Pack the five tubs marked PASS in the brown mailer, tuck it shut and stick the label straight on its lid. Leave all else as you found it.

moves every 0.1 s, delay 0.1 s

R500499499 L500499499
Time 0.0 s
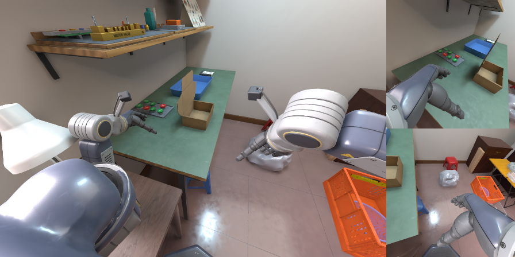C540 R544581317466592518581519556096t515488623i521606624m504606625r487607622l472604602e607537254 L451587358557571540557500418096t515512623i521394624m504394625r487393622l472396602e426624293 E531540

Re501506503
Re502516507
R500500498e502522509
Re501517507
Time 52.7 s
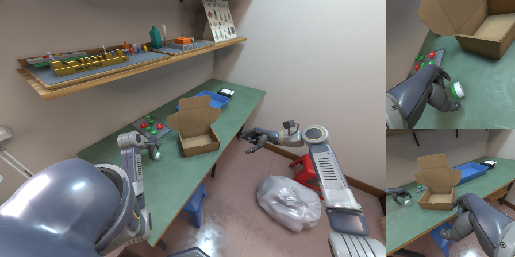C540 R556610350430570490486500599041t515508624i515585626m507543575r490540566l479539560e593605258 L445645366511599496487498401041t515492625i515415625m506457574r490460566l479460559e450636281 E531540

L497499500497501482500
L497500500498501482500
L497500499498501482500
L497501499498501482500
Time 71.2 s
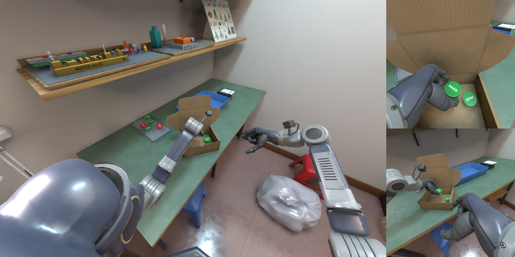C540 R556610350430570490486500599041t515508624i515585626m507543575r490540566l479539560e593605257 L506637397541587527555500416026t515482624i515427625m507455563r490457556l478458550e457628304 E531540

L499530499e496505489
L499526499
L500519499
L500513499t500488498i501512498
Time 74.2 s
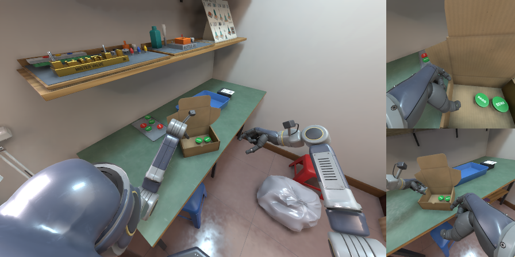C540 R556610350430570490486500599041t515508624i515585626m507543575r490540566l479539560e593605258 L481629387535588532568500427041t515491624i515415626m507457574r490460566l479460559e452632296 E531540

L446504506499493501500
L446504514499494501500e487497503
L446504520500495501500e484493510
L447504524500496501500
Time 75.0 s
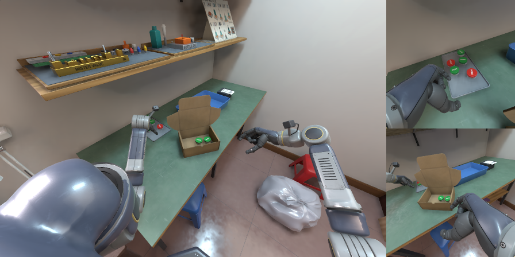C540 R556610350430570490486500599041t515508624i515585626m507543575r490540566l479539560e593605258 L432633401527590535580499440041t515491624i515415626m507457574r490460566l479460559e441628299 E531540

L447503525500496501500e480480520
L449503524500495501500e482478520
L454503522500496501500
L471501514
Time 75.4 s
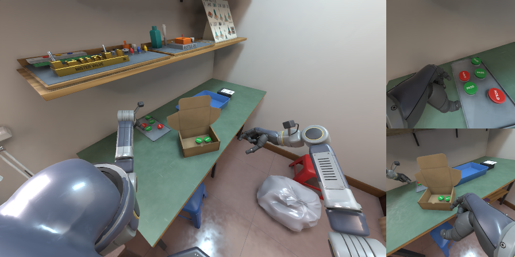C540 R556610350430570490486500599041t515508624i515585626m507543575r490540566l479539560e593605257 L406636414523591535584499446041t515491624i515415626m507457574r490460566l479460559e431617310 E531540

L489500505501499500500
hold
hold
hold
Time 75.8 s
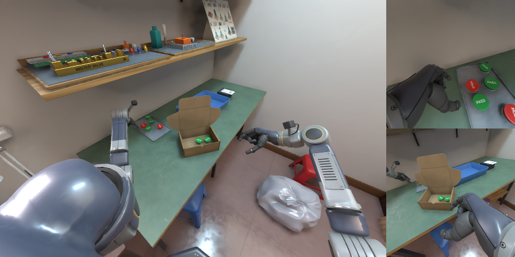C540 R556610350430570490486500599041t515508624i515585626m507543575r490540566l479539560e593605257 L400636416523590536585499447041t515491624i515415626m507457574r490460566l479460559e430615311 E531540

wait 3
L501498499
hold
L501498499
hold
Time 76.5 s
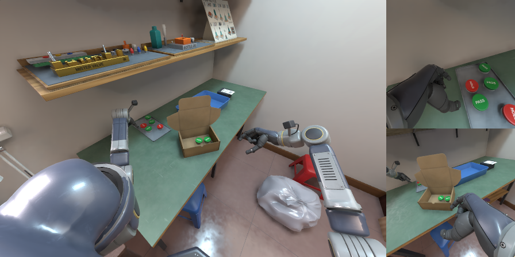C540 R556610350430570490486500599041t515508624i515585626m507543575r490540566l479539560e593605257 L400636417523590536585500447041t515491624i515415626m507457574r490460566l479460559e430615311 E531540

hold
B503500499
B513502497
B526504495
B537505493
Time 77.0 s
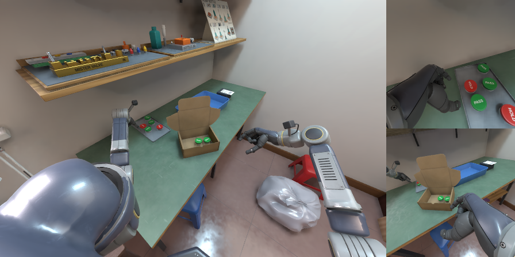C540 R557610351430571490486500599041t515508624i515585626m507543575r490540566l479539560e594605259 L401636417523590536585500447041t515491624i515415626m507457574r490460566l479460559e431615313 E531540

B543505492
B543505492
B537505493
B526504495
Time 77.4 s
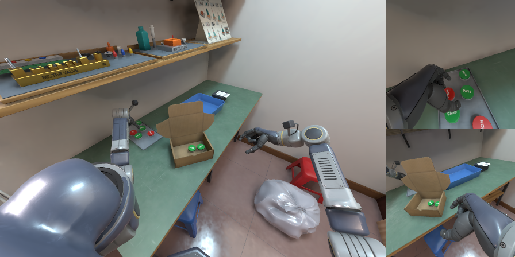C541 R556611350430570490486501599041t515508624i515585626m507543575r490540566l479539560e593605258 L400637416523591536585500447041t515491624i515415626m507457574r490460566l479460559e431615312 E531540

B512502497
hold
hold
hold
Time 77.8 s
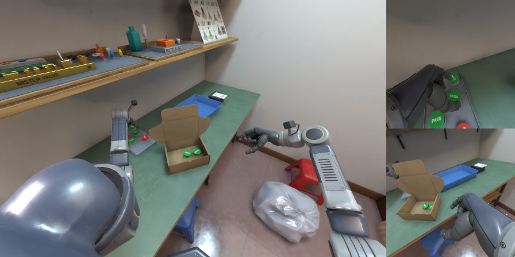C541 R556610349430571490486500599041t515508624i515585626m507543575r490540566l479539560e593605256 L400636416523590536585500447041t515491624i515415626m507457574r490460566l479460559e430615310 E531540

hold
hold
hold
hold
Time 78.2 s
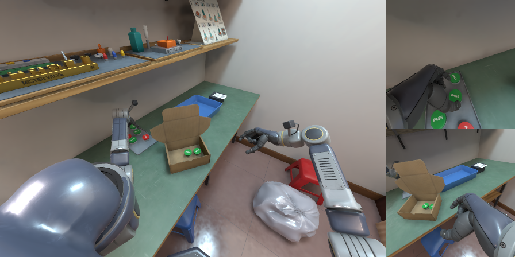C540 R556610350430570490486500599041t515508624i515585626m507543575r490540566l479539560e593605257 L400636417523591536585500447041t515491624i515415626m507457574r490460566l479460559e430615311 E531540

hold
hold
L501510498
L501522498
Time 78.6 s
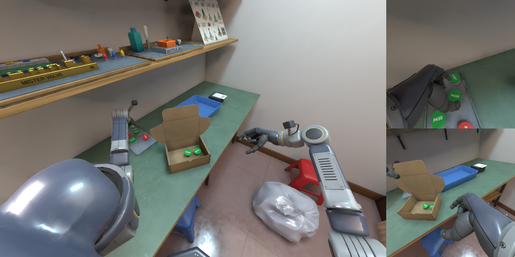C540 R556610350430570490486500599041t515508624i515585626m507543575r490540566l479539560e593605257 L400636417523590536585500447041t515491624i515415626m507457574r490460566l479460559e431616311 E531540

L501527498
L501525498500500501500t500497500i500503500
L501520498t500495500
L501514498t500497500
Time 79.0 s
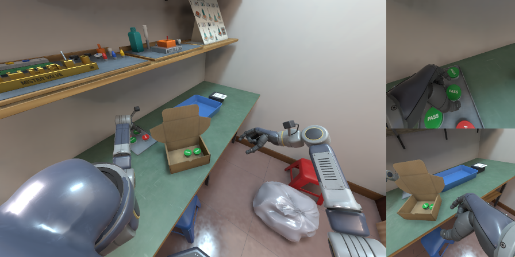C540 R556610350430570490486500599041t515508624i515585626m507543575r490540566l479539560e593605257 L401648416522591536585500447039t515490624i515416626m507457574r490460566l479460559e432619308 E531540

L500506498t500496500i500503500
Lt500491499i500509499m500500497r500500498l500500498
Lt500498500i500503500m499500500r500500499l500501500
Lt500499500i499503500r499500500
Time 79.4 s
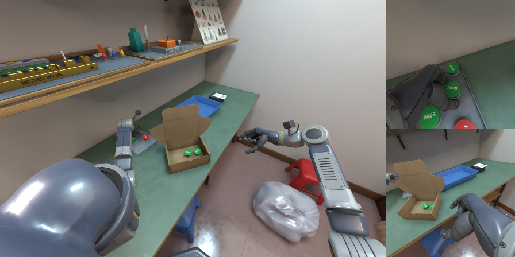C540 R556610350430570490486500599041t515508624i515585626m507543575r490540566l479539560e593605257 L401651416522591536585500447029t515483624i515422625m507457573r490460565l479460558e433619308 E531540

Lt500497500i500504500r500500501
Lt500496500i500505500m500500501l500500501
Li500505500
Lt500498500i500503500
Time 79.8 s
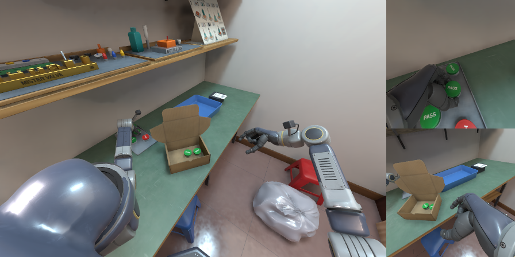C540 R556610350430570490486500599041t515508624i515585626m507543575r490540566l479539560e593605257 L401651416522591536585500447027t515482624i515425626m506457574r490460566l479461560e433619308 E531540

Lt501493499i501508499m500500498r500499498l500499498
Lt501487498i501513497m500500497r500500497l501500497
L500499499t501486498i501514497l501499497
Lt501485497i501515497m500500497r500500497l501499497
Lt501484497m500500497r500500497
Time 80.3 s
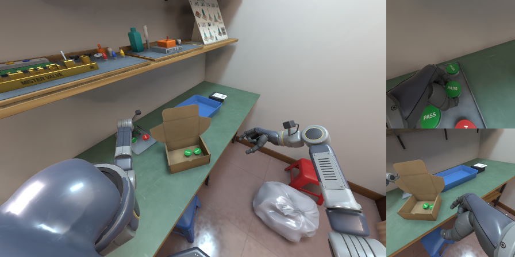C540 R556610350430570490486500599041t515508624i515585626m507543575r490540566l479539560e593605257 L401651416522591536585500447025t515481624i515427625m506457571r490460562l479460556e433619308 E531540

Lm500500497l500500498
Lm500500497r500500497l500500498
hold
L500496499m500500497r500499497l500499498
L500481499
